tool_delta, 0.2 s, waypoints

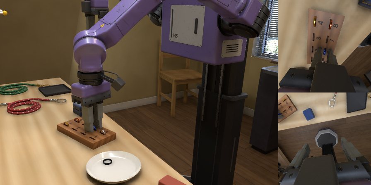R -143 113 956, 0 100 0, -52 0 85, 94. L -120 321 687, 1 100 0, 67 -1 75, 20. Camera 353, 1 31 95, 100 -2 0

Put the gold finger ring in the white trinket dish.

R500500500 L502499488501501499500
